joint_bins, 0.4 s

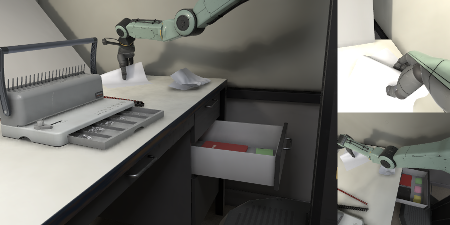R joints 15 53 40 -28 -68 51, 825 -273 343, 1 0 -100, 49 -87 0, 48, tips 20 27 148, 27 92 150, 5 95 149, -16 92 146. Torso joints 518. Camera -13 1172 619, 37 -89 -27, -92 -38 -3

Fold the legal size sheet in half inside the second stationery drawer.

127 123 155 128 112 119 84 128 130 128 128 125 128 128 125 128 128 125 128 128
